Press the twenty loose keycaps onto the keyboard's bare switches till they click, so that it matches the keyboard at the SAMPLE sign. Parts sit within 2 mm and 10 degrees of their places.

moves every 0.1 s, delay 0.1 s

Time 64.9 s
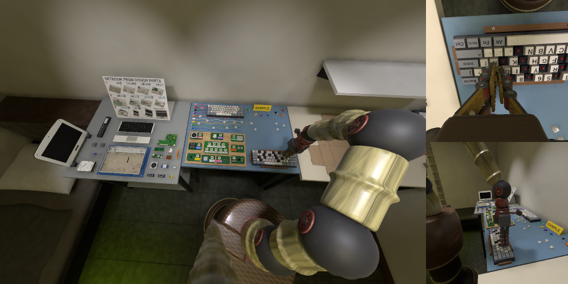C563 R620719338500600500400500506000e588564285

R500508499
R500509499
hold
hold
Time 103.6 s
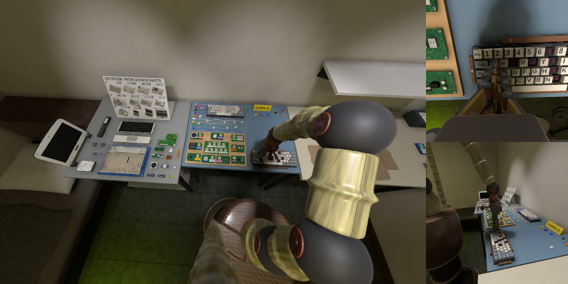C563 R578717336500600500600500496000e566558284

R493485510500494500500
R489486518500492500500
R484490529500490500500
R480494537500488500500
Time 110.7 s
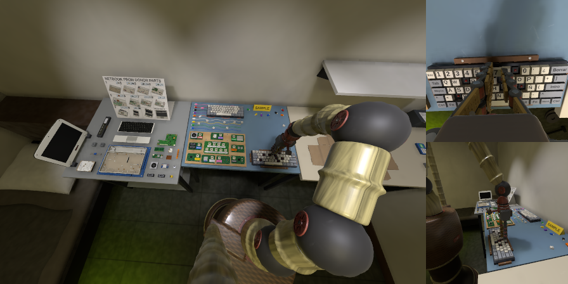C563 R604719343500600500600500494016e580563289

hold
R501498498501500500488
R501497498
R501495498500500500500
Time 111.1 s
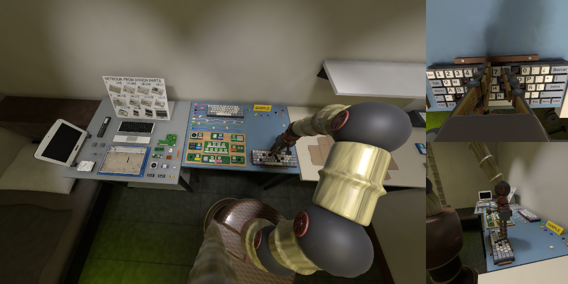C563 R604719343500600500600500494016e580563288

hold
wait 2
R500499499500500500492
hold
R500498499
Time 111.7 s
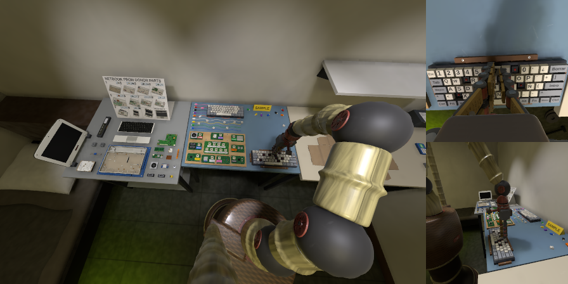C563 R604718343500600500600500494008e580563288

hold
hold
hold
hold
hold
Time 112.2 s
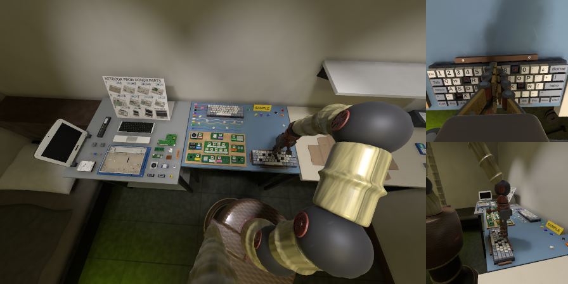C563 R604718343500600500600500494000e579562288

R500501499
R500505499
R500508498
R501509498
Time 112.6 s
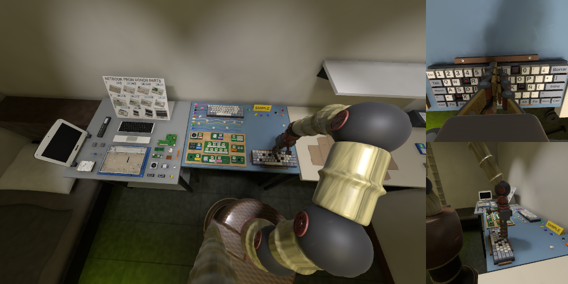C563 R604720343500600500600500494000e580564289

R501509498
hold
hold
R500501498
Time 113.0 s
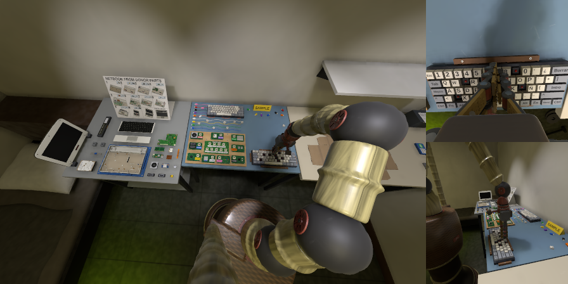C563 R605720344500600500600500494000e581564291

R501494499501500500520
R502489501501501500500
R503485504500503500500
R507485511500505500500
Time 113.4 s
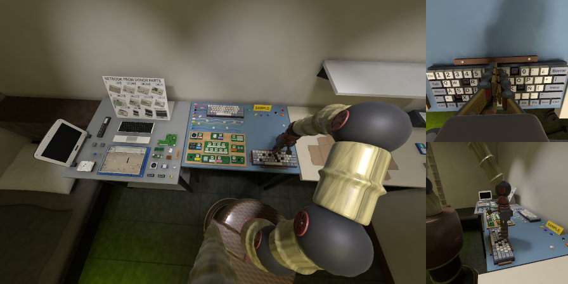C563 R605717344499600500600500492003e580562288

R513486521500506500500
R520490533500508500500
R525494542500509500500
R528497548500510500500
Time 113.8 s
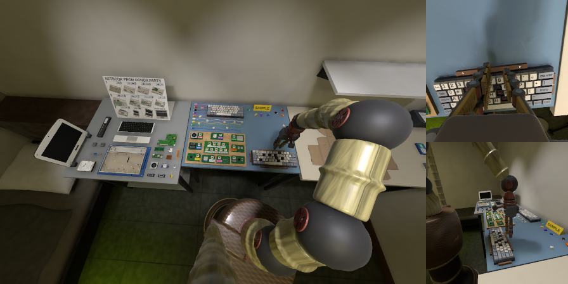C563 R611713356500600500598500483026e583566294

R529498551501510500500
R530498551501510499500
R530498550501510499500
R527499548501510499500
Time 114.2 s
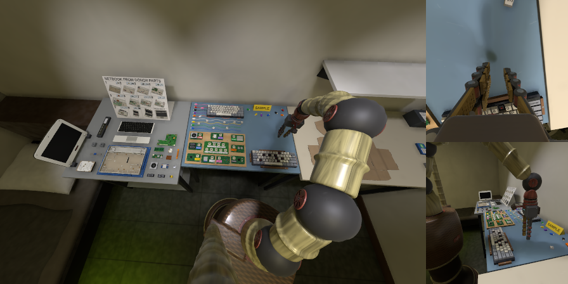C563 R625713380500600499594500466026e589579305

R524500543501510500500
R521503535501509500500
R517506528502509499500
R512511519502508499500
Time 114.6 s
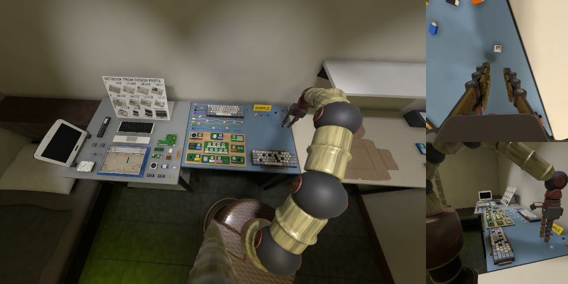C564 R633714395499600499589500455026e594593313

R507513512501506500500
R504512505501504500500
R502508502501503499500
R501503499
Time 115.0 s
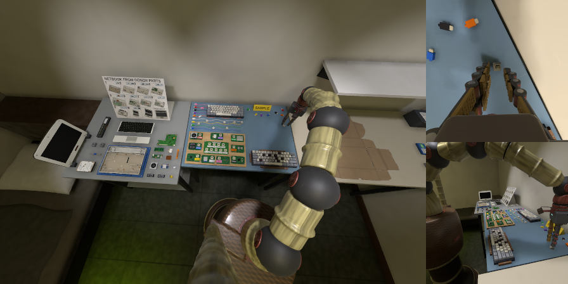C564 R636720400500600500585500448026e596600316

hold
hold
hold
R500502498
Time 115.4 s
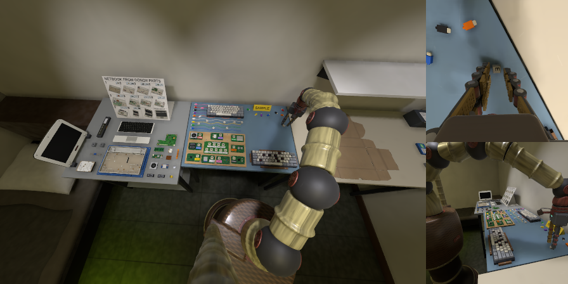C564 R636721400500600500585500447026e596600316

R500505498
R500507498
R500507499501500501485
R500505499
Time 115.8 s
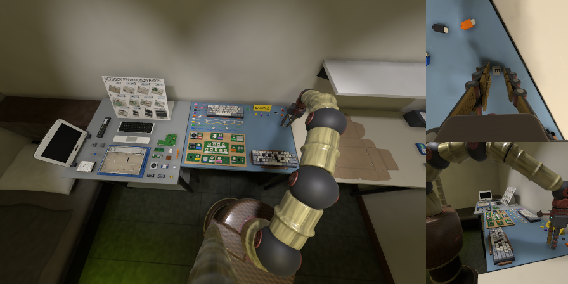C564 R636724400500600500585500447026e596602317

R500502499500500500500
hold
R500498498
hold
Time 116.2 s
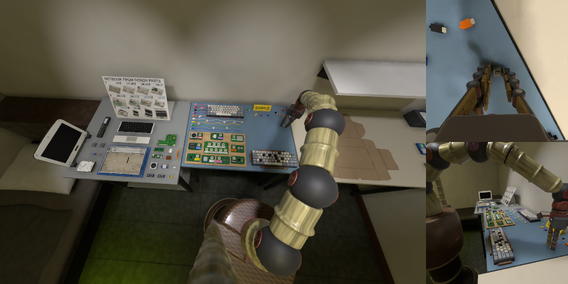C564 R636725400500600500585500447016e596603317

hold
hold
R500498499500500500495
hold
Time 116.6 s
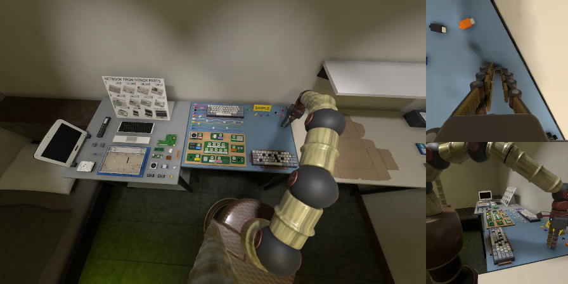C564 R636725400500600500585500447015e596603317

hold
hold
R501492498
R500486498
R500482498501496500500
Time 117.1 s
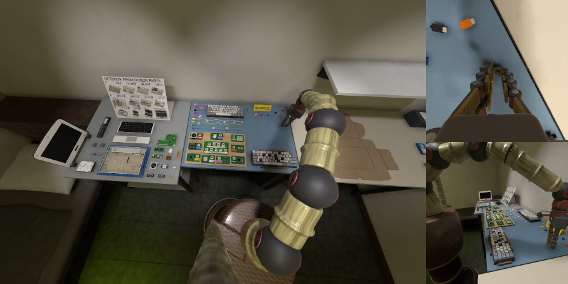C564 R636723400500600500585500447015e596601316

R499483497500491500500
R497480495500485500500
R494478492500479500500
R489480485500475500500
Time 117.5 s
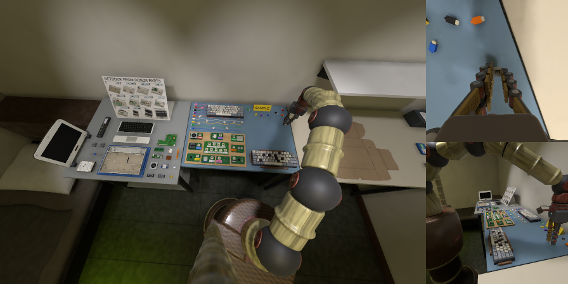C564 R634715398500600501594500466015e594594314

R484486478500473500500
R478491471500471500500
R473495464499470500500
R469497459499468500500
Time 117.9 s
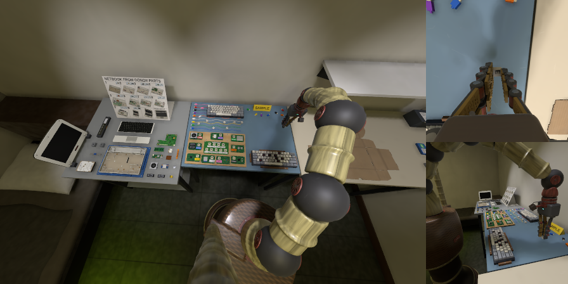C564 R626711387500600501600500508015e589581307

R466498456499467500500
R465498455499467501500
R464499454499467501500
R464499454500467501500
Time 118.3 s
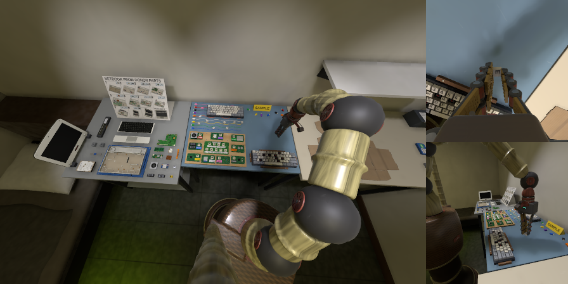C563 R611711369500600501584500555015e582569298

R465499455500467500500
R466498457499468500500
R468499459499469500500
R472501464499471501500
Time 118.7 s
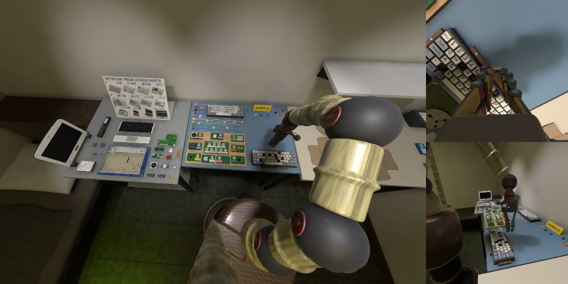C563 R596711351501600501549499587015e574560288

R477503469499473501500
R483506477499476500500
R488509484500480500500
R493509490500486501500
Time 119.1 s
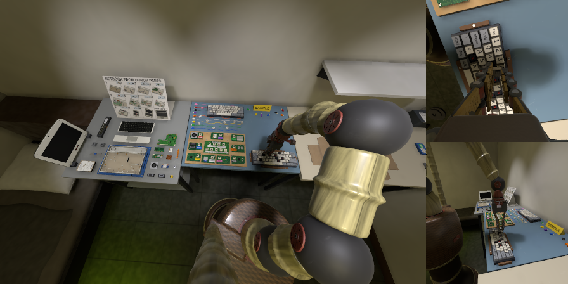C563 R588714341500600500514500599015e570558285

R497506494500491501500
R500502497500495500500
hold
R500498499
